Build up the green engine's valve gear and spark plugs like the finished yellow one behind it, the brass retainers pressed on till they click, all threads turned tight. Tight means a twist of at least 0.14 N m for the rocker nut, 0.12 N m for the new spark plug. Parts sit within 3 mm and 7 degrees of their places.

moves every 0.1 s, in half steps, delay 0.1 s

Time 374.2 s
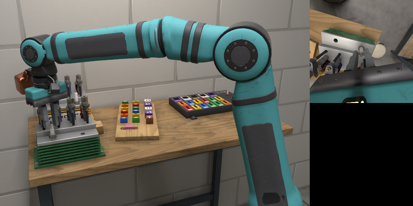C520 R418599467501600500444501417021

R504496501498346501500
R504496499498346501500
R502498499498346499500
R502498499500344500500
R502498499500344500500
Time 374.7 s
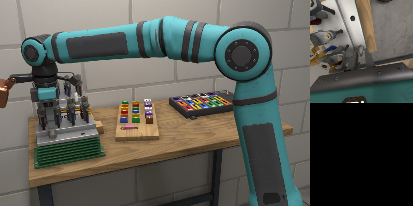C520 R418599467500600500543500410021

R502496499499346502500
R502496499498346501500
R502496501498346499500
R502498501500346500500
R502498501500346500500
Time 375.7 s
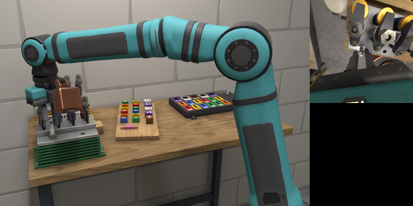C520 R418599467500600500559501581021

hold
hold
hold
R502498499500500500480
hold
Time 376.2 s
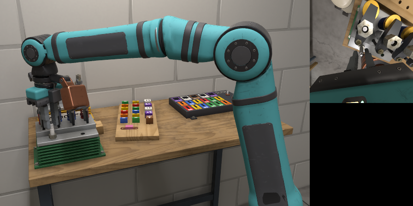C520 R418599467500600500552500585021

hold
hold
R502498499500508500500
R502498499500546500500
R502498499500592500500
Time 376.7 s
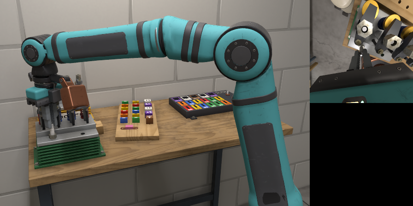C520 R418599467500600500557500582012

R502498499500628500500
R502498499500644500500
R502498499500650500500
R502498499500652500500
R502498499500654500500
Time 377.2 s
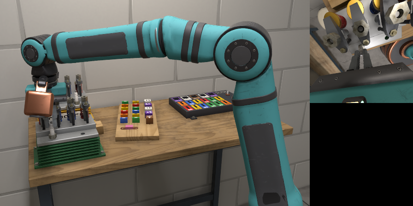C520 R418599467500600500599500514012

R504498499500654500500
R504496499500654500500
R504496499500654500500
R504496499500656500500
R504496499501656498500
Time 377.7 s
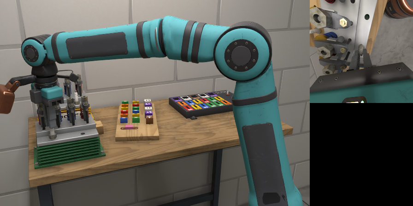C520 R418599467500600500563500422012

R504496499501654498500
R504496499501654498500
R504496499502654499500
R504496499502650499500
R504496499502624499500
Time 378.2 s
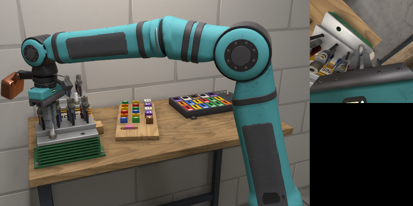C520 R418599468500600500464500407012

R505496497501594498500
R505496497501568498500
R505496497500556500500
R505496497500552500500
R505496497500554500500
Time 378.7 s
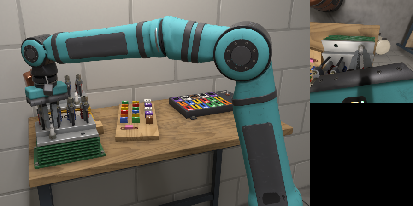C520 R418599468500600500416500446012

R505496497501578498500
R505496497501608498500
R505496497501634498500
R505496497501646498500
R505496497501652498500
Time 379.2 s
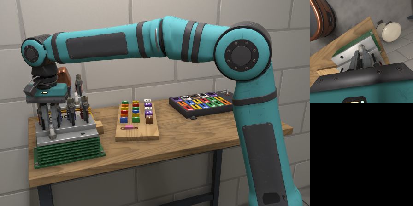C520 R418599468500600500401500513012

R503496497501654498500
R503496497501654498500
R503496497498654499500
R503496497498654499500
R502496499498650499500
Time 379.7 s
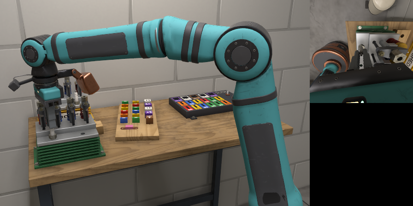C520 R418599468500600501451500587012

R502496499498612499500
R502496499498568499510
R502496499500530500509
R502496499500506500500
R502496499500464500500
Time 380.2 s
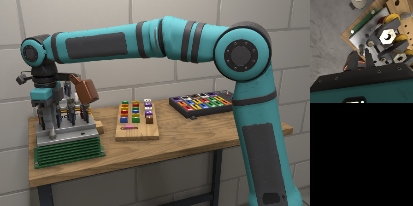C520 R418599467500600500509500600021

R502496499500418500500
R502496499498382499500
R502498499499364502500
R502498501499358502500
R504498499499356502500
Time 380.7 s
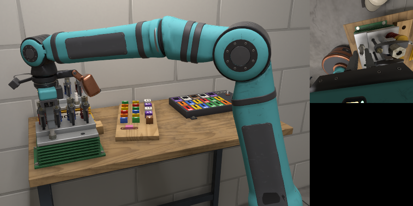C520 R418599467500600500451500587021

R504496499500354500500
R502496499500354500500
R502496499500354500500
R502496501499354502500
R502498501499354502500
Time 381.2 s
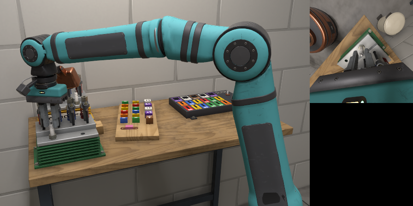C520 R418599467501600500400501498021

R502498501499356502500
R502498499499356502500
R502496499499356502500
R504496499499354502500
R504496499499358502500
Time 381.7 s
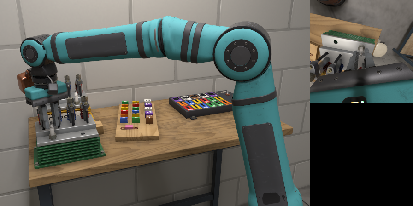C520 R418599467500600500438500422021

R502498499499394502500
R502498499500436500500
hold
hold
R502496501
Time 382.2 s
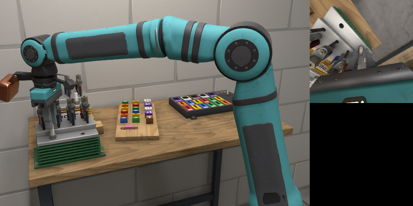C520 R418599467500600501490501400021

hold
R502496501499500502480
hold
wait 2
R502496499500506500500
R502496499500540500500
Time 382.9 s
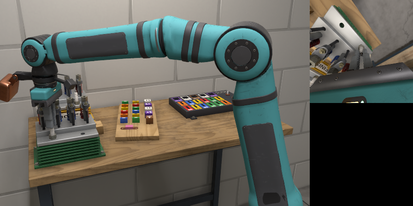C520 R418599468500600500490500400012

R502496499500582500500
R502496499500618500500
R504496499500634500500
R504496499500642500500
R504496499501644498500
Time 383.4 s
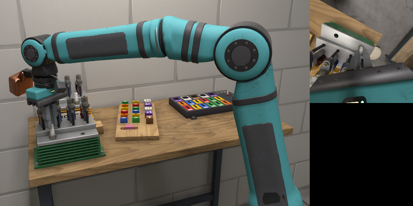C520 R418599468500600500435500424012

R504496499501646498500
R502496499501642498500
R502496499501620498500
R502496499501590498500
R504496499501568498500
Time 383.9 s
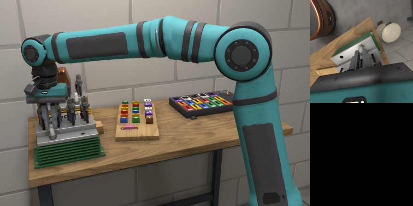C520 R418599468500600500400500506012

R504496499501554498500
R504496499501550498500
R504496499501548498500
R504496499500548500500
R504496499500548500500
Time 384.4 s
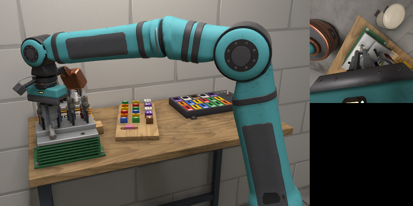C520 R418599468500600500409500542012

R504496499500548500500
R504496499501548498500
R504496499501548498500
R504496499500548500500
R504496499500548500500
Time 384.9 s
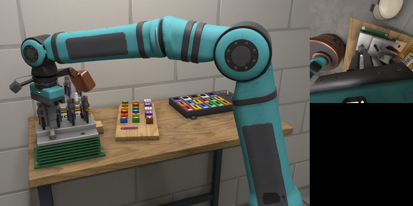C520 R418599468500600500428500569012

R504496499500548500500
R504496499500548500500
R504496499500548500500
R504496499500540500500
R504496499501530498500
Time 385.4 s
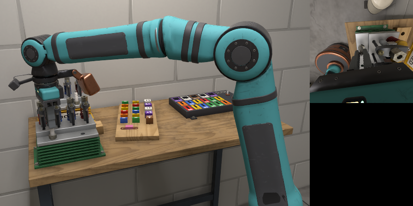C520 R418599468500600500450500587012

R502496499500500500500
hold
hold
hold
hold
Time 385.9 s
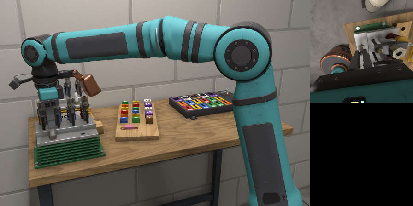C520 R418599468500600500457500590012

R502496499500498500510
R502496499500498500509
hold
hold
R502498501
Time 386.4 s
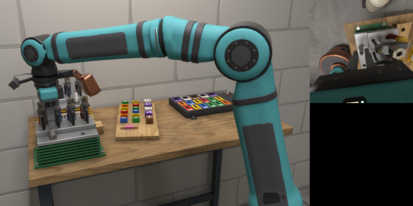C520 R418599467500600500455500589021

hold
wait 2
R502476499
R502452499
R502416499
R504390501499496502508
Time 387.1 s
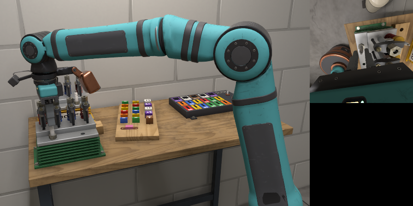C520 R418595468500600500455500589021

R501388511499478502500
R498402522500452500500
R492430539500420500500
R486456552500394500500
R486478561500378500500
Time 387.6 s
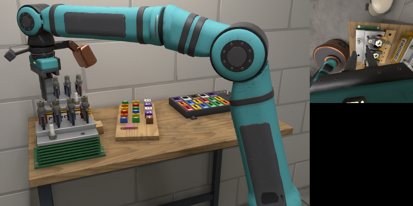C520 R417577471500600500433500574029

R487492565499368502500
R485506564499364502500
R484512566499364502500
R484518566499364502500
R484522566500364500500
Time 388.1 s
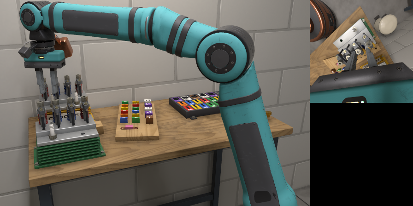C520 R413578485500600499401500486029

R486524567501364502500
R486530567501364502500
R486534567499362502500
R486540567499364502500
R484550566499364502500
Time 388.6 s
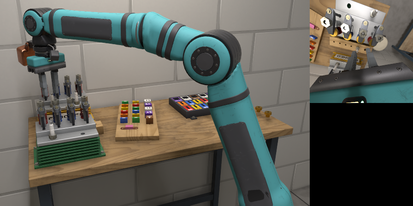C520 R410583497500600499444500417029

R485560564499368502500
R487574557500380500500
R490584547500400500500
R495580532500432500500
R499568518499460502500
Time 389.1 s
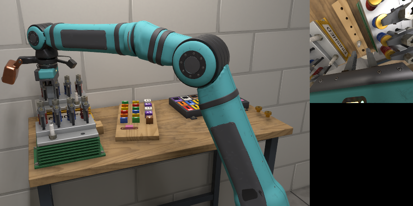C520 R407597508501600500521500402029

R502546509
hold
hold
hold
hold
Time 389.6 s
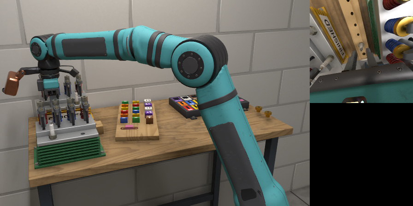C520 R407605510500600500533499406029

R502516499502502501500
R500534500
R500546500
R502546501
R502532499
hold
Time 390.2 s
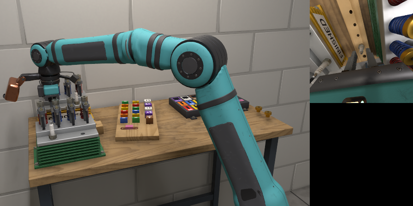C520 R407611510500600500532500405029

hold
hold
R502496499500500500472
hold
hold
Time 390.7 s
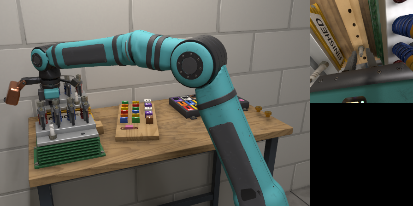C520 R407613510500600500532500405018

hold
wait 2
R502476501
R502450501
R504410501
R504376499
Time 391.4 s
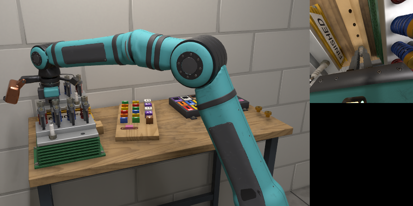C520 R407611510500600500532500405012

R504348499
R506338495500494500500
R518348482500472500500
R533366468500446500500
R550390450500414500500
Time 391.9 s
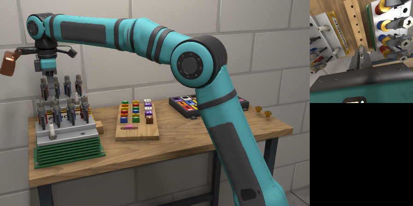C520 R407584510500600500535500407012

R563414437500392500500
R569438429498378499500
R572454426498370499500
R575468424498368499500
R575476424498366499500
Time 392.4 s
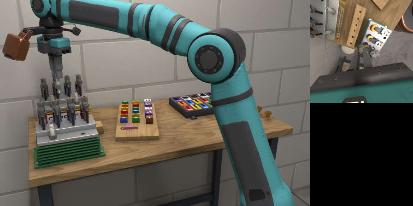C520 R418568498500600501587500451012

R577486425498366499500
R575494424500366500500
R572510426500370500500
R569528431500378500500
R556558444498400499500
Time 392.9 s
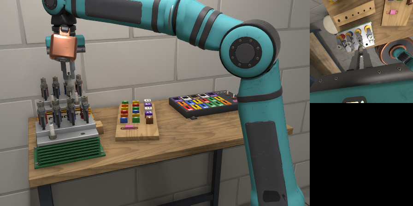C520 R433567482499600500589500545012

R544586459498426499500
R526608474500456500500
R515618486500478500500
R508604494
R505580497
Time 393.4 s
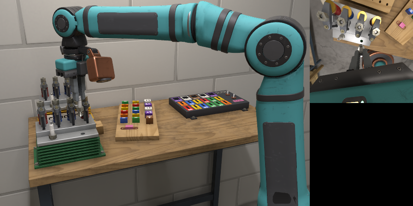C520 R439583476500600500564500577012

R504548499
hold
hold
R502500499
hold
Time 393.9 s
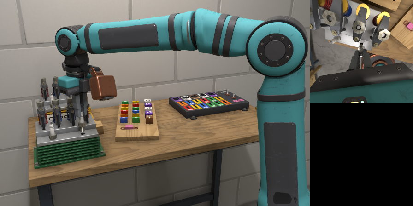C520 R440593476500600500563500577012

hold
R502508499
R502520499500498500500
R502528499
R502528501
R502520501
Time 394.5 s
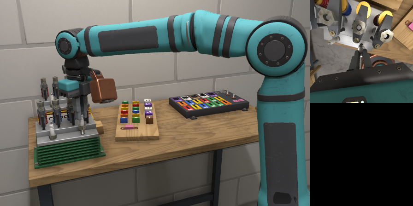C520 R440596476500600500563500578012

R502520501501500498500
hold
hold
hold
R504518499
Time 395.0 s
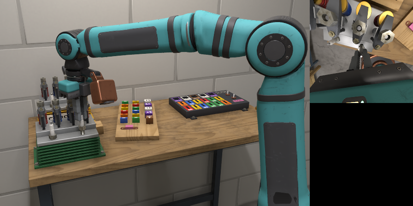C520 R440596476499600500563500578012

R504516499
R504510499
R504506499
R504504499
R503504497
R503502497
R502502499
R502502501
R503502503
hold
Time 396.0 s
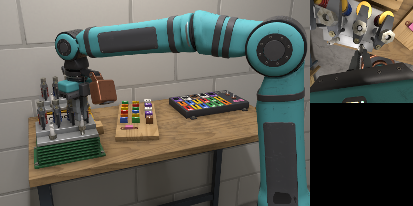C520 R439596476500600500563500578012

R506502502
hold
R508500502
R508502500
R507502498
